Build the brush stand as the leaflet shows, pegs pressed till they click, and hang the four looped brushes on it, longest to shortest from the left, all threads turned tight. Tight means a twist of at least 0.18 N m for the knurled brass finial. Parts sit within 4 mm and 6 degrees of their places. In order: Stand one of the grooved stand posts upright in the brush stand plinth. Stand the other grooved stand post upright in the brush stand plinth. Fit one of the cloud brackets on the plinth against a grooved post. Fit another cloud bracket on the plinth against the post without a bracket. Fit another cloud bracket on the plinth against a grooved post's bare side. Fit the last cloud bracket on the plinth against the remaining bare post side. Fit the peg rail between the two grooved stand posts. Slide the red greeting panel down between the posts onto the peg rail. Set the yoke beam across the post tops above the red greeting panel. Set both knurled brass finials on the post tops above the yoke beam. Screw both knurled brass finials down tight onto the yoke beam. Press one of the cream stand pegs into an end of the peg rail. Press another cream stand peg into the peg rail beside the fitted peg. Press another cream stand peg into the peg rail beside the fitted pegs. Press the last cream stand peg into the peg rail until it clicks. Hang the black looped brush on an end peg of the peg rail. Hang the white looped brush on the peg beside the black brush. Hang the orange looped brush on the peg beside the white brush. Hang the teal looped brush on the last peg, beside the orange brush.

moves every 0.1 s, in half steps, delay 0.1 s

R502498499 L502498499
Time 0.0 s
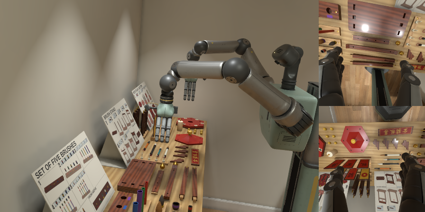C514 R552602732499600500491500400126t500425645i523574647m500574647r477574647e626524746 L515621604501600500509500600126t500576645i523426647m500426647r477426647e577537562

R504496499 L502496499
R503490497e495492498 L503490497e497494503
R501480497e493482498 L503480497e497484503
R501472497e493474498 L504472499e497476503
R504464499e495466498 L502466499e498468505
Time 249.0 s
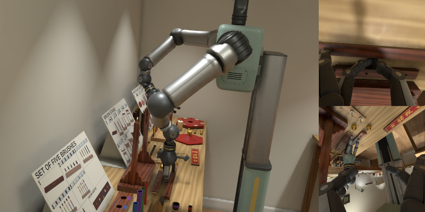C514 R515619671552570451575490565060t500461637i523599632m500538639r477598633e529518740 L524678605500600500485500401000t500509645i523409638m500494647r477409638e508572540

Li500500501m500504498
Lt500498499i500500501
L504500499i500501501
L507500497t500498498i500497498
L514500497
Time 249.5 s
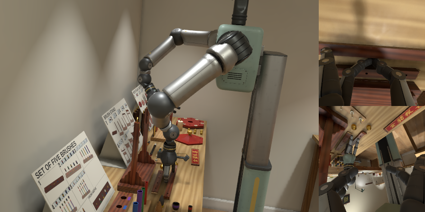C514 R515619671552570451575490565060t500461637i523599632m500538639r477598633e529518740 L524678605500600500485500401000t500509645i523409639m500494647r477409638e508572540

L518502496
L518500497t500498499
L518498497
L518498496i500499499
L518500496t500491496m500514493e498500501
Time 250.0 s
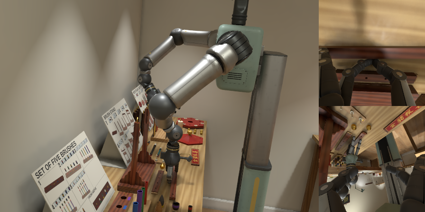C514 R515619671552570451575490565060t500461637i523599632m500538639r477598633e529518740 L528678605500600500485500401000t500509644i523405636m500495646r477409638e510573540

L518500497t500487494i500501501m500518490r500504503
L516498498i500502502m500518490r500506504
L516494496t500488495i500503502r500507504
L511488496i500503502m500518491r500506503
L506470498t500493497i500498499m500511494r500499500
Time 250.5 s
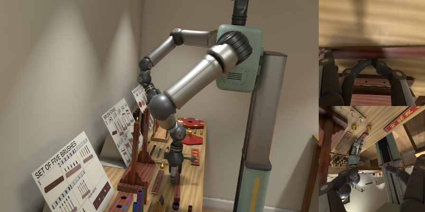C514 R515619671552570451575490565060t500461637i523599632m500538639r477598633e529518740 L532678604500600500485500401000t500508644i523410639m500496646r477415641e510573539

L500452500t500505500i500495497m500497499r500490494
L500452500t500513501i500490492m500486500r500484489
L500462500t500514501i500493494m500485501r500485489
L500478500t500511501i500494495
hold
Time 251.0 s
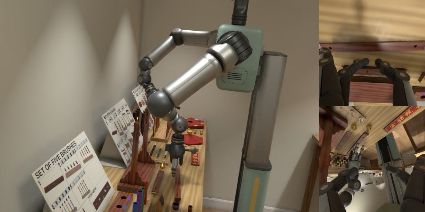C514 R515619671552570451575490565060t500461637i523599632m500538639r477598633e529518740 L532667604500600500485500401016t500518645i523406636m500484646r477400632e508571538

hold
Li500495496m500499500
L501498497t500498500i500493494m500502500
L493492498501500504500t500495500i500493494m500506500
L480484499502500510500
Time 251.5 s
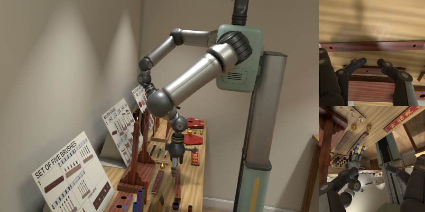C514 R515619671552570451575490565060t500461637i523599632m500538639r477598633e529518740 L532667604500600500485500401023t500521645i523401633m500481647r477397629e508570539

L465476498504500516500t500495500m500506500
L456470497503500520500t500495500m500506500e486478492
L452468499504500522500t500495500m500506500e485476495
L452468499504500522500t500495500m500506500e489480493
L452470497505498524500t500495500m500506500e490482491
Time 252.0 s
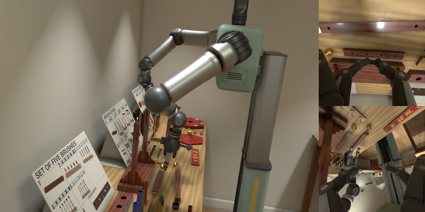C514 R515619671552570451575490565060t500461637i523599632m500538639r477598633e529518740 L520660604484599503485500401007t500514645i523398629m500490647r477397629e505566536

L454474498504500522500t500495500m500506500e493484492
L460498500503500520500t500495500
L470526499502500516500t500495500
L483540496t500494497i500501500m500511495r500501501
L495536498t500490496i500505504m500516492r500505504
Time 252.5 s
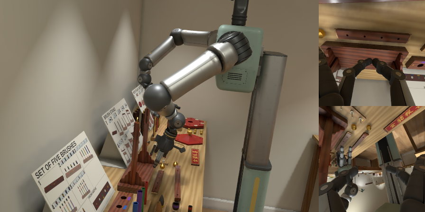C514 R515619671552570451575490565060t500461637i523599632m500538639r477598633e529518740 L509660603467594505485500401000t500509646i523398629m500494648r477398629e505564534

L502522499t500497498i500508506m500505497r500508506
Li500504503m500506497r500506505
Lm500505497r500505504
Li500496497r500505504
L502500499r500503502
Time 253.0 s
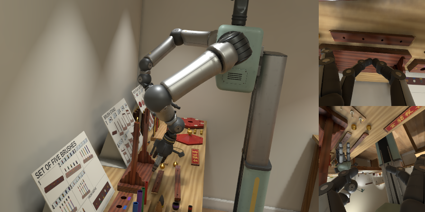C514 R515619671552570451575490565060t500461637i523599632m500538639r477598633e529518740 L509664603467594505485500401000t500509645i523409638m500495647r477405636e505564533

L502516499501500502500r500501500
L500532500
L502538499m500505498r500501501
L503538501t500498499
L503540501r500502501e497504520
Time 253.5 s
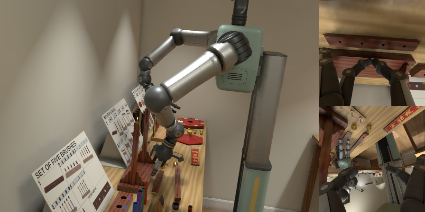C514 R515619671552570451575490565060t500461637i523599632m500538639r477598633e529518740 L509671603466594505485500401000t500509645i523406636m500495647r477407637e505565535

L502540499r500501500e495504521
L501524497r500499499
Lr500499500
Lr500501501
hold
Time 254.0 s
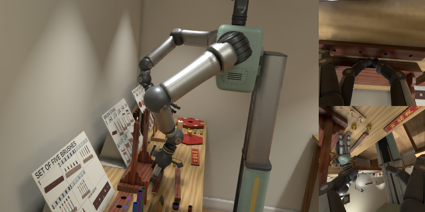C514 R515619671552570451575490565060t500461637i523599632m500538639r477598633e529518740 L509677604466594506485501401000t500509645i523404635m500495647r477407637e505566538

Lm500504498r500500499
L506502498r500501500
L509504496r500502501
L516504496
L521502494
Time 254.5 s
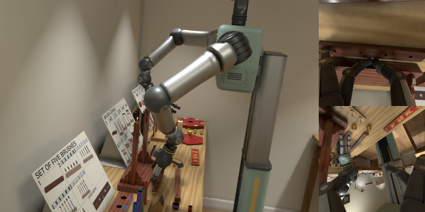C514 R515619671552570451575490565060t500461637i523599632m500538639r477598633e529518740 L509678604466594507485502401000t500509645i523404635m500495647r477407637e505566538

L523502493
L523502493
L521502494
L521498494t500499499i500502502
L513476495t500502499m500500499r500498499
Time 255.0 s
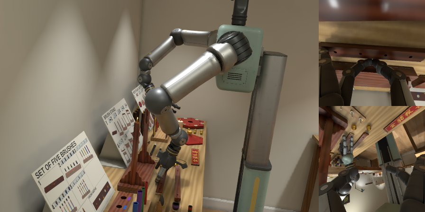C514 R515619671552570451575490565060t500461637i523599632m500538639r477598633e529518740 L514678603466594506485502401000t500509645i523404635m500495647r477409638e506567537

L503452497t500509500m500491500r500493495
L497446499t500514500i500495495m500484500r500490493e504494481
L499456498i500494495r500491493e504496488
L500476500i500492493r500494495
L502492499t500504500
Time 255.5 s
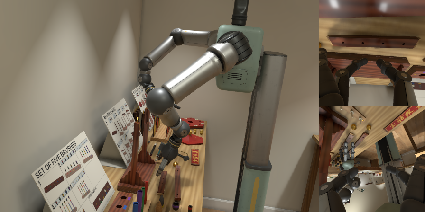C514 R515619671552570451575490565060t500461637i523599632m500538639r477598633e529518740 L515667603466594506485501401022t500521645i523402633m500481647r477399630e507567533

Lt500501500r500498498
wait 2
Lt500506503i500503503m500494502r500501501
Lt500519505i500512509m500478505r500509507
Lt500540503i500522514m500465503r500515510
Lt500547499i500525515m500455498r500521513
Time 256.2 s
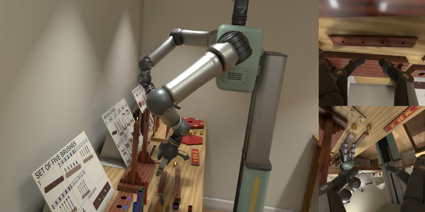C514 R515619671552570451575490565060t500461637i523599632m500538639r477598633e529518740 L515667603466594505485500401038t500528647i523400632m500473649r477401633e507567533

Lt500536497i500518510m500466496r500518510
Lt500521496i500510505m500479496r500513506
Lt500512496
hold
L502498499500502500500t500502498i500502500m500500499r500503500
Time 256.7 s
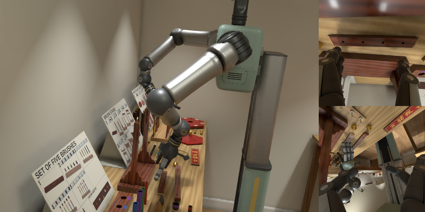C514 R515619671552570451575490565060t500461637i523599632m500538639r477598633e529518740 L515667603466594505485500401126t500572647i523425646m500427647r477425646e507567533

L504494499495514498500t500496499i500505500m500504499r500505500
L506490498492528495500t500492499i500508500m500507499r500508500
L506484500486546492500t500490500i500510500m500509500r500510500
L506480498481558490500t500490500i500511500m500510500r500511500e468466523
L506478498481564488500t500491500i500511500m500511500r500511500e466460528
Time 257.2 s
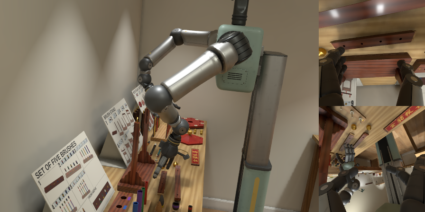C514 R515619671552570451575490565060t500461637i523599632m500538639r477598633e529518740 L515665603471595506465495406116t500568645i523434647m500434647r477434647e505564534

L506478500481566488500t500493500i500511500m500512500r500511500e468462527
L510478498482566487500t500494500i500511500m500512500r500511500e471462524
L510480498484564487500t500494499i500511500m500511500r500511500e473462519
L507480497487566488500t500493499i500511500m500511500r500512500e478462515
L507480497489566487500t500492499i500511500m500512500r500512500e480464514
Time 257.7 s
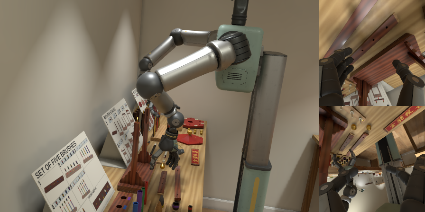C514 R515619671552570451575490565060t500461637i523599632m500538639r477598633e529518740 L517659602485599504417490446089t500557646i523450647m500451647r477450647e497554540

L508480499491566486500t500491500i500512500m500512500r500512500e482466513
L508482499492564486500t500491500i500512500m500512500r500512500e485468516
L506508500494552489500t500490500i500511500m500510500r500510500
L504538499495534493500t500490500i500505500m500505500r500505500
L504548499497516497500t500490500i500504500m500504500r500504500
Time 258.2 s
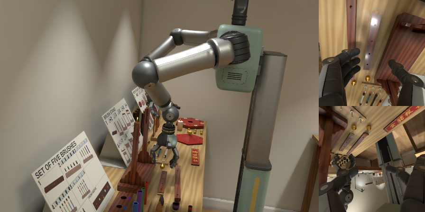C514 R515619671552570451575490565060t500461637i523599632m500538639r477598633e529518740 L519657602498600501400498501062t500546645i523467647m500467647r477467647e492546544

L502540499t500489500
L504522499500500500500t500497500i500501500m500501500r500501500
Lt500494499i500505499m500505499r500504499
Lt500499500i500501500m500501500r500501500
Lt500495500
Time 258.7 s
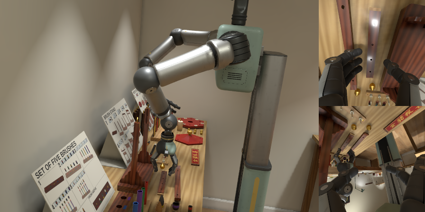C514 R515619671552570451575490565060t500461637i523599632m500538639r477598633e529518740 L520665602500600500400500509046t500535645i523471647m500472646r477472646e494551546

L501502497t500495500i500502500m500501500r500502500
L501516497t500499500i500499500m500499500r500499500
L501530497t500498500
L501538497
L500540500
L502540499
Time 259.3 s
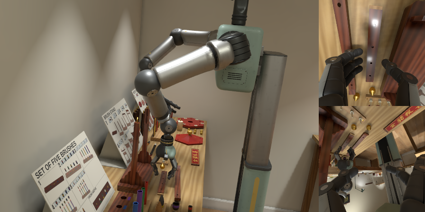C514 R515619671552570451575490565060t500461637i523599632m500538639r477598633e529518740 L519671602500600500400500509043t500532645i523471647m500471647r477471647e495554547

L502538499
L503524497
hold
L502500499
Lt500499500i500502500m500501500r500501500
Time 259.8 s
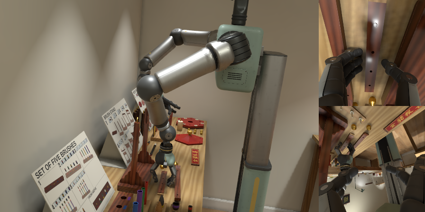C514 R515619671552570451575490565060t500461637i523599632m500538639r477598633e529518740 L520679602500600500400500509042t500531645i523471647m500471647r477471647e497559548

Lt500495500i500505500m500505500r500505500
hold
Lt500495500i500505500m500505500r500505500
Lt500495500i500505500m500505500r500505500
Lt500495500i500505500m500505500r500505500
Lt500495500i500505500m500505500r500505500
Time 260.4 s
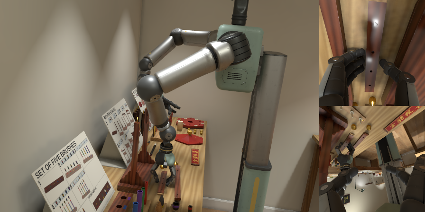C514 R515619671552570451575490565060t500461637i523599632m500538639r477598633e529518740 L520679602500600500400500509031t500526645i523477647m500477647r477477647e497559548

Lt500495500i500505500m500505500r500505500
Lt500500499i500502500m500501500r500502500
Lt500493498i500504499m500503499r500503499
Lt500485494i500507497m500507497r500507497
Lt500478491i500511496m500511496r500510496
hold
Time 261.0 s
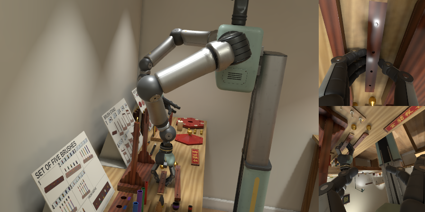C514 R515619671552570451575490565060t500461637i523599632m500538639r477598633e529518740 L520679602500600500400500509023t500522645i523481647m500481646r477481646e497559548

Lr500510497
Li500511496
hold
hold
L502478499
L502460499
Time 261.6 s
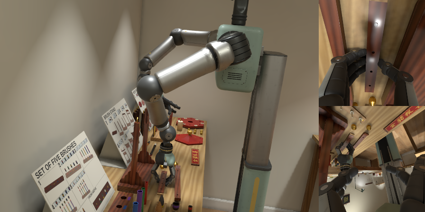C514 R515619671552570451575490565060t500461637i523599632m500538639r477598633e529518740 L520678602500600500400500509023t500521644i523481646m500481646r477481646e497559548

L499452498e485468493
L499454498
L502470499
hold
hold
